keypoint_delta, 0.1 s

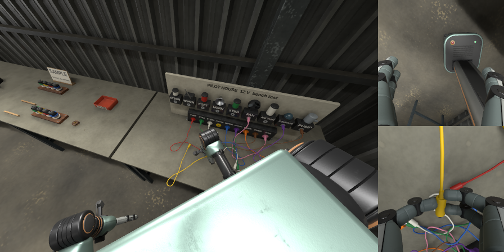R 110 712 300, 10 99 4, -38 0 92, 6, tips 0 -13 128, 12 11 130, -12 11 130. L -304 666 -20, 1 100 0, 93 -1 36, 126, tips 0 75 145, 12 -74 147, -12 -74 147. Base. Head -26 53. Camera 798, 0 80 59, 100 0 0

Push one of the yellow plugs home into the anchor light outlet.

R498499498498500506503500494t500516489i500486491m500486492 L498501498500499500500499500 B499497488
